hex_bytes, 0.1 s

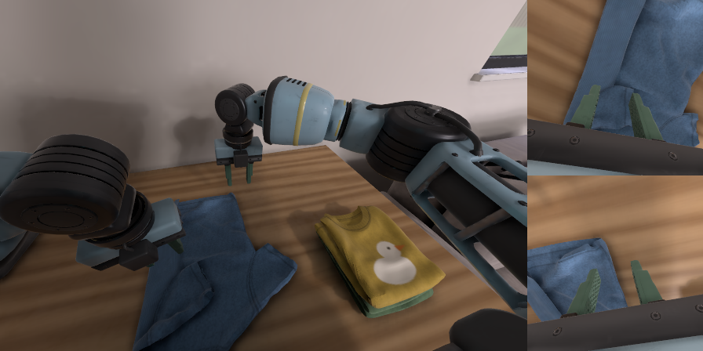R -69 317 383, -7 100 3, 96 6 27, 43. L -183 311 165, -6 98 20, 89 -4 46, 40. Base. Head -16 38. Camera 1165, 0 62 78, 100 0 0

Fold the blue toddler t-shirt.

8017F880A8008008009B67C785D7F4800800800A1F800800800800800
